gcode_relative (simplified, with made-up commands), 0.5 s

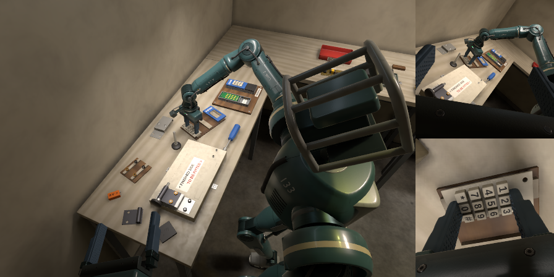R 451 -433 31, -1 -1 -100, 76 -64 0, 56. L 461 229 426, 12 -99 -7, -93 -13 33, 110. Base. Camera 280 416 894, 8 -67 -74, -100 -10 -1

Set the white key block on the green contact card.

T1 G91 G1 X-0.4 Y-1.0 Z10.3 A-0.1 B-0.3 C0.0 S50.2
